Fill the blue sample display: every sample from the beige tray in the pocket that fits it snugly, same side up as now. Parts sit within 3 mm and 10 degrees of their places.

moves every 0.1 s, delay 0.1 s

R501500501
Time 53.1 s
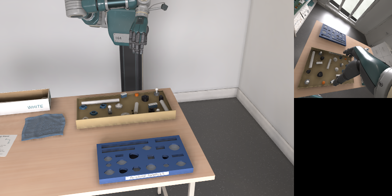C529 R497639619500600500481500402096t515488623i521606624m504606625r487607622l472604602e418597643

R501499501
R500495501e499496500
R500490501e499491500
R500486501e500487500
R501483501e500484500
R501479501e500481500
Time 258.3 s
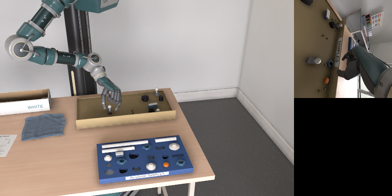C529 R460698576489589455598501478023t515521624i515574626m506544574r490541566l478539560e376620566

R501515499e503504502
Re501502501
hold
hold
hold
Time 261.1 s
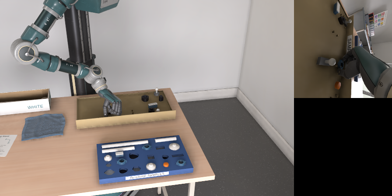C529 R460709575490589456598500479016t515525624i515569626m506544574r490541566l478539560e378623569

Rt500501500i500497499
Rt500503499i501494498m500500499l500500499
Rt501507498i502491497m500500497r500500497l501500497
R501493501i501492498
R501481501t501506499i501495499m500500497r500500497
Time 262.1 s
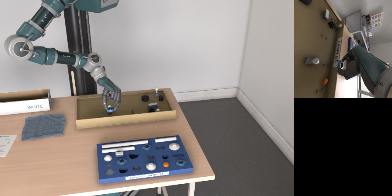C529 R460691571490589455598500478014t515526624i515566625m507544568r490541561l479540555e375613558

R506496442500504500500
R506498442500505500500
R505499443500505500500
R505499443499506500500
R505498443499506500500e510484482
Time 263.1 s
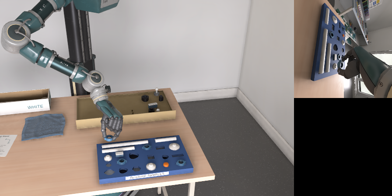C529 R466690508481589458592501460014t515526624i515566625m507544568r490541560l479540555e385599540

R503510450500504499500t500506499i500494499
R503518460500503500500t500507499m500500499r499500499l500500499
R502525474500503500500t501508499i501493499m500500498r499501498
R501527488m500500498l500501498
R500522497i501492498m500500498r500501498
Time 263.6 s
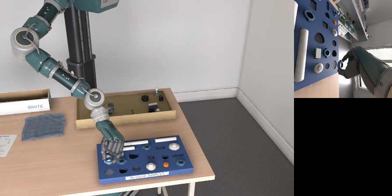C529 R468699486478589461588501453013t515527624i515566626m507544566r490542559l478540554e394608541

R500514501
Rt500504499i500494499
Rt500504499i501496499m500500501r500499501l500499501
Rm500500502r500499502
Rl501499502
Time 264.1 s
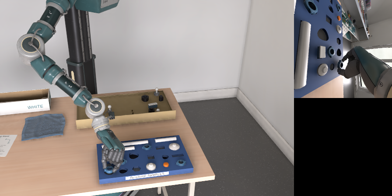C529 R468704486478589460589501454014t515526625i515566626m507544565r490542558l478541553e395611542

Rm500500502
hold
R499499502
hold
hold
hold
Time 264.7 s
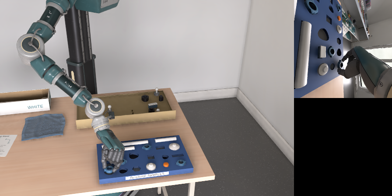C529 R468704486478589460589501454014t515526624i515566626m507544568r490541560l479540554e395611542

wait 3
R500499501499501500500
R500500499499502499500
R500501499
R500501499
R500500500
R500500500
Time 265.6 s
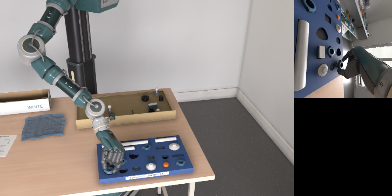C529 R468705485478589460588500452014t515526624i515566626m507544568r490541560l479540554e396612543

hold
hold
hold
Rt500502500i500498500
Rt501500500i500499500
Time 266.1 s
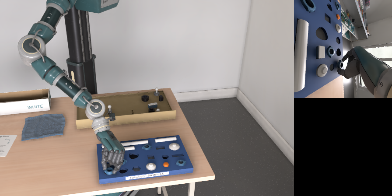C529 R468705485478589460588500452014t515526624i515566626m507544568r490541560l479540554e396612543

Rt500499500i500501500
Rt500498500i500501500
Rt500497500i500502500
Rt500497500i500503500
Rt500496500i500503500
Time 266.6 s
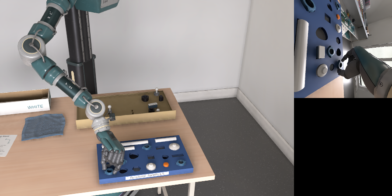C529 R468705485478589460588500452018t515523625i515569626m507544568r490541560l479540554e396612543

hold
Rt500499500
Ri500501500m500500501r500500501
Rt500501500m500500503r500500502l500500502
Rm500499504
Rr500500502
Rm500500501l500500501
Rr500499501
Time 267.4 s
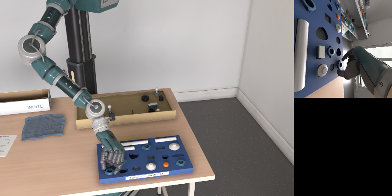C529 R468705485478589460588500452021t515521625i515572626m507543571r490541563l478540557e396612543

Rr500499501
hold
Rl501499501
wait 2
R499486503
R498474508m500500501r500500501l500500501
R494470523m500500502r500500502e481474492
R489476541501500500500l500500501
R486485553502499500500m499500502l500500501
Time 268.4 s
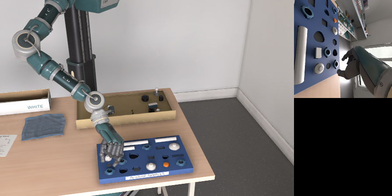C529 R467696489478589460588500452021t515521625i515572626m507543572r490540565l479539558e391605540

R485494558502499499500r500500501
R485499559502499499500
R485500560502499500500
R485500559502499500500
R484501559503499499500
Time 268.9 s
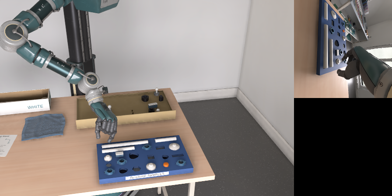C529 R458692522480591462589500454021t515521625i515572626m506543574r490540566l479539559e378598545

R485501559503498499500
R485501560e488505514
R485501560502499500500
R485501559502499499500
R485502557502499499500
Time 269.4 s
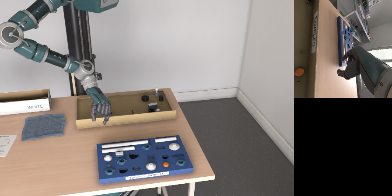C529 R449692553483592466590500456021t515521625i515572626m506543574r490540566l479539559e371602554

R486505552
R490514538
R495523522
R499525509
R501520502501499500500
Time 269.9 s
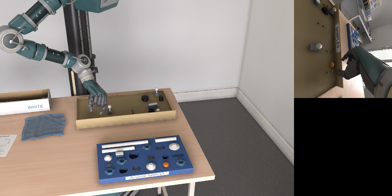C529 R443699573484593467590500457021t515521625i515572626m506543574r490540566l479539559e367611567

R501511500
hold
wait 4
R501500500
R501501500
hold
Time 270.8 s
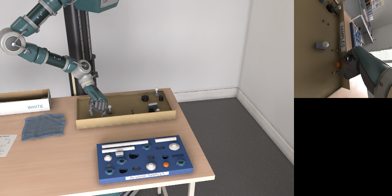C529 R444703573484593467591500457021t515521625i515572626m506543574r490540566l479539559e367612567

R501500500
hold
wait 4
R500505501500502500500t500502500i500496499
R500509502t500506499i500492498m500500499r500500499l500500499
R501511501t500503500i499497500m500500501r499500500l501500500e504506502
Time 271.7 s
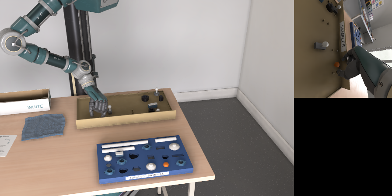C529 R444705573484593468590500456019t515522625i516570625m506543574r490540566l479539559e368613569

R501510500500501500500t500503500i500498500m501500500r499500500e504505500
R501508500t501506499i501495499m500500498r500500498l500501499
R501504500t500501500i500501500m500501500r501500500l500500501
R501501500t500499500i500502500m500500501l500500501
Ri499503501
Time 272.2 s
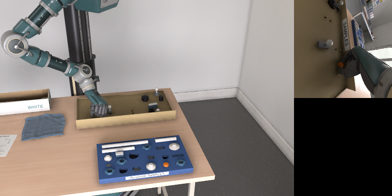C529 R444709573483593468589500455011t515528624i516566625m506544573r490540565l479539559e369615569

Rm500500501
hold
Rt500502500i500497500
Rt500505500i500494500
Ri500494500
Rt500504500i501494500
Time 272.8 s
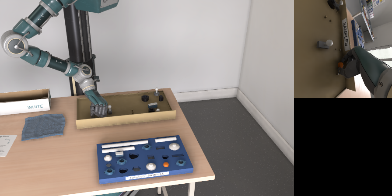C529 R444709573484593468589500455009t515530624i515563626m506543574r490540566l479539560e369615569

Rt500504500i501493500
Rt500502499i501495498l500500499
R500501501t500506498i501492497m500500497r500500498l500500497
Rr500500497l501500497
R501498501t501508498m500500497
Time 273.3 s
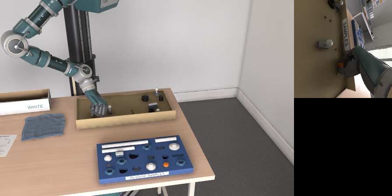C529 R444709573484593468589500455007t515530624i516561625m506544572r491540564l479539557e369615569

R501488501m500500497r500500497l501501498
R501475500t501506499i501495499m500500497r500500497l500500498
R501463497t501505499m500500497l500501498
R504458489i500496499r499501499
R509469471500499500500i500495499
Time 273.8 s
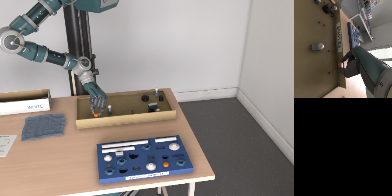C529 R444694571484593468589500455007t515530624i516561626m506544568r490540560l479540555e367607563

R513486454
R516496445499498501500e515477464
R517498443
R516498443500498500500
R515499445
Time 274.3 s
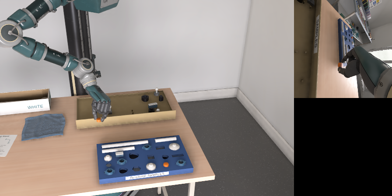C529 R452691543484593467591501458007t516530624i515561626m507544568r490541560l479540555e374596547

R515499445500498500500
R516499445500498500500t500506499i501494498
R516498444500498499500i501493498m500500499r500501499
R515499445499498499500t500507498l500500499
R514504448499498500500t501508498i501493498m500500498r500501498
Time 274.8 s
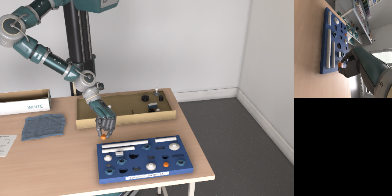C529 R461691512485593467592501461007t515530624i515561626m507544567r490541560l479540554e381593540

R512511453500498500500r500501498l500501498
R509519465m500501498
R506524479
R503523491
R501518498
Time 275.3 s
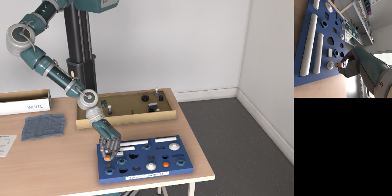C529 R466701495486593467593501463007t516530624i515561626m507545565r490542558l478541552e389603540

R499510502499499500500t500507498i501494498
R499503502t500505499i500495499m500499501l500499501
Rr500499501
Ri501495499m500499502r500499502l501499502
hold
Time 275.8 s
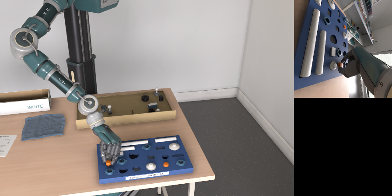C529 R466704495486593466593501464007t515530624i515561626m507544566r490541559l478540554e390605541

hold
hold
R499498502
hold
hold
hold
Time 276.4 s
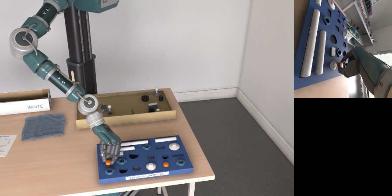C529 R465704496486593466593501464007t515530624i516561626m507544567r490541560l479540554e390605541

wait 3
R500500501500500499500
R501500500
hold
R500500500
R500501500
R500501499
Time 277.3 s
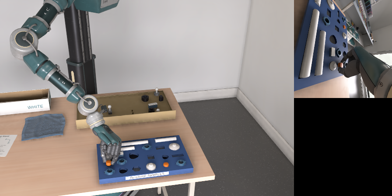C529 R466704495487593466593500464007t515530624i516561626m507544567r490541560l479540554e390605541

hold
R500500500
hold
hold
Rt501504499i500497499m500500501
Rt500501500i500499500m500500501
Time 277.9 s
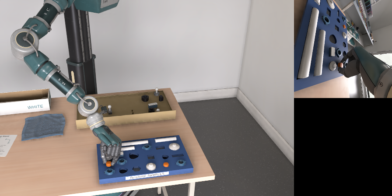C529 R466705494487593466593500464007t515530624i516561626m507544567r490541560l479540554e390606541

R499499501t500499500i500501500m500500499
Ri500501500m500500499
Rt500498500i500502500
Rt500497500i500503500
Rt500494500i499508500m500500501r500500501l500500501
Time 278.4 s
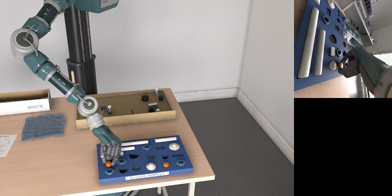C529 R466705494487593466593500464011t515528625i516563626m507544567r490541560l479540554e390606541

Ri499510499m500499503r500500502l500500502
Rt500498500i499507499m500500505r500500503
Ri500502500m499500505l500500502
Ri500499500m499500504r500500502l500500502
Rm500500502r500500502
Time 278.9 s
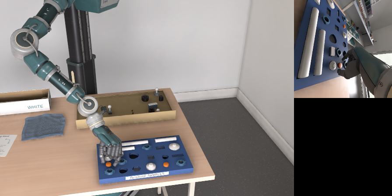C529 R466705494487593466593500464018t515524625i515571625m506543573r490541564l478540558e390606541

Ri500498500l500500502
Rm500501501r500500502
Rr500499501l500499501
Rr500499501
hold
R500498501l501500500
R500494502
R500489502
R500484502500499500500
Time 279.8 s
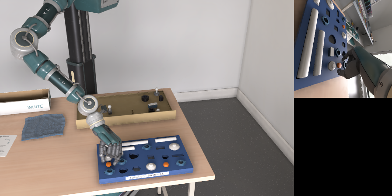C529 R466702495487593466593500464018t515524625i515570626m506544574r490540566l479539559e390604540

R501479504500497500500
R505469514501494501500
R509462526503491502500
R515470540504488503500
R519484551505486503500
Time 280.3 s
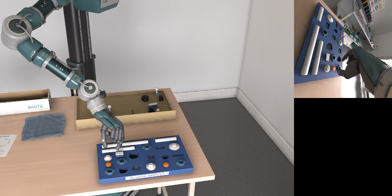C529 R470688505489594468597503476018t515524625i515570626m506544574r490540566l479539559e387590535

R522493556505484503500
R522497555506482503500
R523499556507481502500
R523500556507481502500
R522500556507481502500
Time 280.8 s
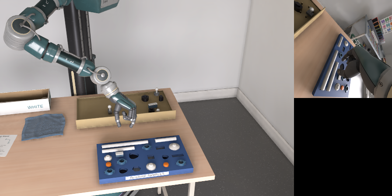C529 R482686534494597475599509510018t515524625i515570626m506544574r490540566l479539559e392594534

R522499556508481501500e519511496
R522499555509482501500
R522499555509482501500
R522500556508483501500
R523500555508484500500
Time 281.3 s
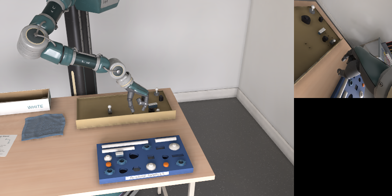C529 R494686565497599489590507544018t515524625i515570626m506544574r490540566l479539559e404603533

R522500554507486500500
R520500551507487499500
R517503545506490499500
R515506536504493500500
R510509525502496500500
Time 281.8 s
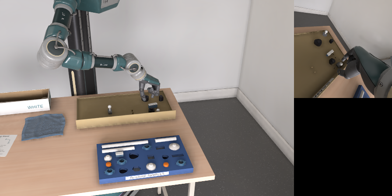C529 R504687590499600500578501563018t515524625i515570626m506544574r490540566l479539559e418615538

R506510515501497499500
R501507507
R500503503501500500500
R499500501
hold
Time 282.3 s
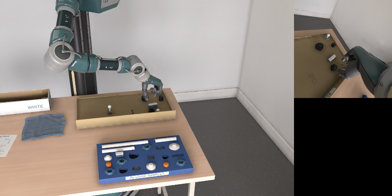C529 R506690594499600501577500564018t515524625i515570626m506544574r490540566l479539559e420617540

hold
Rt500496500i500505501m500500504
Rt500485502i500514502m499503521
Rt500473501i503526501m498525543
Rt500471498i507528498m499549545
Rt500479497i506520497m499557528
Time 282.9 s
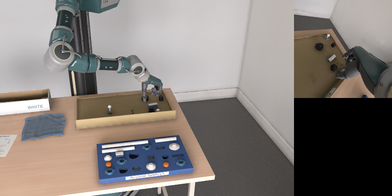C529 R506690594499600501577500564067t515499626i518596627m504566617r490540566l479539559e420617540

Rt500489497i506510497m502536507
Rm502519500
hold
Rt500504501i501499500m500496500
R500500501500501500500t500510502i500494500m500489500
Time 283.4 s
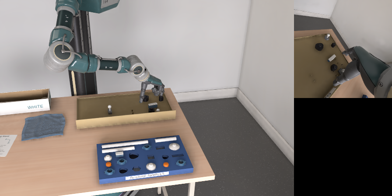C529 R506690594499600501577500564096t515489623i524601626m506604626r490540566l479539559e420617540

R500501501500503500500t500515501i500491500m500489500
R500502502500506500500t500513500i500493499m500488500
R500502502500509500500t500509500i500492499m500488500
R500502502499511500500t500510500i500490500m500488500
R500503501499513500500t500513500i500489500m500488500
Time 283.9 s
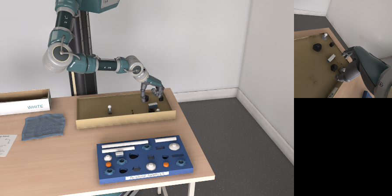C529 R506691594499600501584500554063t515507625i524587626m506584626r490540566l479539559e417620542

R500504501500514500500i500489500m500488500
R500505502500515500500t500510500i500489500m500495500
R500505502500516500500t500502500i500495500m500495500
R500505502500516500500t500502500i500495500m500497500
R500505501499516500500i500499500m500499500
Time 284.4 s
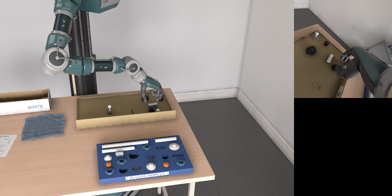C529 R506694594499600502596500528039t515519625i524574626m506573626r490540566l479539559e411627551

R500506501499516500500t500505499i500496499m500498499r500500499
R499506502499514500500t500502500i500499500m500499500r500500501
R499505502499513500500t500502500i500498500m500498500r499500500
R500505502500511500500t500506499i500497499m500496499r500500498l500500498
R500505501500508500500t500501500i501500500m501500500r500500499l500500501
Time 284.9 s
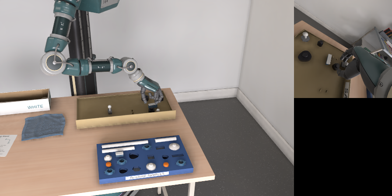C529 R506697594499600502600501502032t515523624i523570625m506570625r490540566l479539559e407634561

R500504501499506500500i500501500m500501500r500500501l500500501
R500504501
R500503502r500500501
R500502501
R500501501
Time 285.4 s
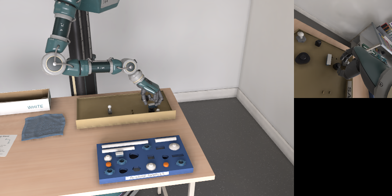C529 R506699594499600501600501497033t515523624i524571625m506571625r490540566l479539560e406635564

R500501501
hold
hold
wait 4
R500507501
R500514502
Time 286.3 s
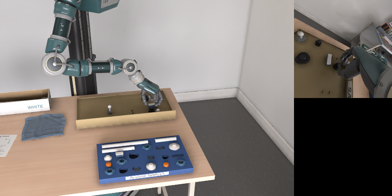C529 R506699594500600501600501497033t515523624i524571625m506571625r490540566l479539560e406636564

R499517502
R500515501
R500511501
R500506501
R499503501
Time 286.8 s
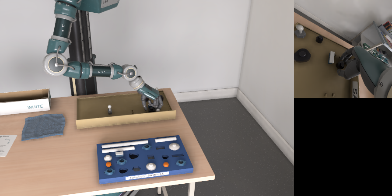C529 R506707594499600501600501497033t515523624i524571625m506571625r490540566l479539560e407637566

hold
hold
hold
Rt500505500i500496500m500495500
hold
Rt500505500i500495500m500495500
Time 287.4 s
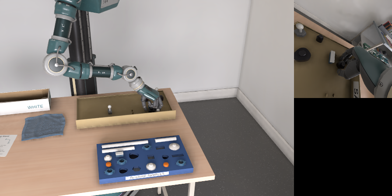C529 R506707594499600501600501497029t515525624i524569625m506569625r490540566l479539560e407637567

Rt500499500i500495500m501500500
Rt500499500i500495500
Ri500498500
Rt500507499m499497499r500500499l500500499
Rt501512498i500499499m499495499r500500497l500500497
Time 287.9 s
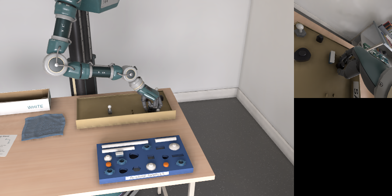C529 R506707594499600501600501497026t515524625i524564626m507568625r490540566l479539560e407637567

R500492501t501507498i500500499m499497499l501500497
R500479502t501506498i499498499m500496499r500500497e498494491
R497471491500504500500t500506498i499496499r500500497l501501498
R493471474500509500500t500507498m500495498l500500498
R489479457500514500500t500508498r500500497l500500498
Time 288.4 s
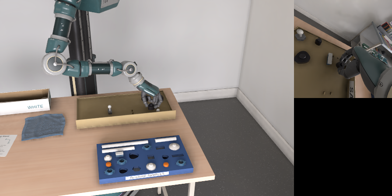C529 R505699591500600501600501493024t515527624i523565625m506567625r490540562l479540556e404633562

R486489447500518500500t500509498m500495498r500500497l500500498
R485496443500522500500t501510498i499496499m500495498l501501498
R485499442500525500500t501511498m500494498r500501497l500501498
R485500442500527500500l500501498e488494499
R484499442499528500500i500495499e492496500
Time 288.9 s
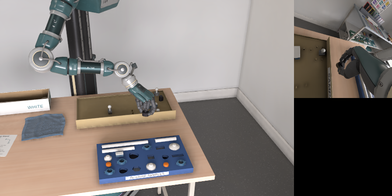C529 R498694561500600502590501456023t515528624i523565625m506567625r490540558l479541553e395628559

R484499441499529501500
R485499442499530501500r500501499l500501499
R485500442499530500500
R485500442499529500500
R485499442500528501500t500511497r499502499e514504497
